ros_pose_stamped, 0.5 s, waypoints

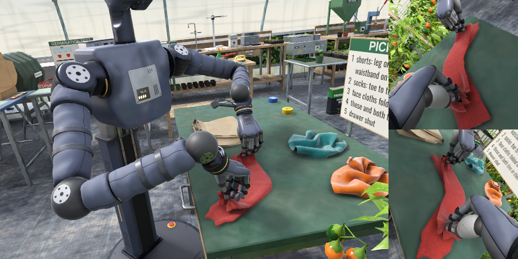R 483 -81 869, 0 0 -100, 14 99 0, 0, tips 16 39 126, 22 52 126, 7 52 126, -13 47 121, -28 49 109. L 414 159 869, 0 0 -100, -71 71 0, 0, tips 17 -43 125, 23 -53 127, 8 -51 127, -12 -47 121, -28 -49 109. Base. Camera 794 -590 1317, -58 72 -38, 80 60 -9
right_pose: {position: {x: 0.4825, y: -0.0809, z: 0.8693}, orientation: {x: -0.071, y: -0.998, z: -0.001, w: 0.001}}
right_gripper: {position: 0.0000}
right_thumb: {thumb_x: 0.0162, thumb_y: 0.0389, thumb_z: 0.1257}
right_index: {index_x: 0.0223, index_y: 0.0523, index_z: 0.1263}
right_middle: {middle_x: 0.0074, middle_y: 0.0517, middle_z: 0.1259}
right_ring: {ring_x: -0.0128, ring_y: 0.0473, ring_z: 0.1212}
right_little: {little_x: -0.0275, little_y: 0.0487, little_z: 0.1092}
left_pose: {position: {x: 0.4136, y: 0.1595, z: 0.8694}, orientation: {x: 0.383, y: -0.924, z: 0.001, w: 0.001}}
left_gripper: {position: 0.0000}
left_thumb: {thumb_x: 0.0169, thumb_y: -0.0425, thumb_z: 0.1249}
left_index: {index_x: 0.0234, index_y: -0.0530, index_z: 0.1265}
left_middle: {middle_x: 0.0078, middle_y: -0.0514, middle_z: 0.1266}
left_ring: {ring_x: -0.0124, ring_y: -0.0471, ring_z: 0.1211}
left_little: {little_x: -0.0276, little_y: -0.0491, little_z: 0.1091}
base: {forward: 0.0000, left: 0.0000, turn_left: 0.000}

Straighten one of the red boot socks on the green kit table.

right_pose: {position: {x: 0.4772, y: -0.0816, z: 0.8465}, orientation: {x: -0.070, y: -0.998, z: -0.001, w: 0.001}}
right_thumb: {thumb_x: 0.0209, thumb_y: 0.0824, thumb_z: 0.1017}
right_index: {index_x: 0.0180, index_y: 0.0274, index_z: 0.1140}
right_middle: {middle_x: 0.0050, middle_y: 0.0398, middle_z: 0.1197}
right_ring: {ring_x: -0.0128, ring_y: 0.0471, ring_z: 0.1211}
right_little: {little_x: -0.0277, little_y: 0.0494, little_z: 0.1092}
left_pose: {position: {x: 0.4084, y: 0.1588, z: 0.8476}, orientation: {x: 0.383, y: -0.924, z: 0.001, w: 0.001}}
left_thumb: {thumb_x: 0.0206, thumb_y: -0.0822, thumb_z: 0.1023}
left_index: {index_x: 0.0179, index_y: -0.0270, index_z: 0.1138}
left_middle: {middle_x: 0.0048, middle_y: -0.0386, middle_z: 0.1195}
left_ring: {ring_x: -0.0124, ring_y: -0.0476, ring_z: 0.1211}
left_little: {little_x: -0.0277, little_y: -0.0498, little_z: 0.1091}
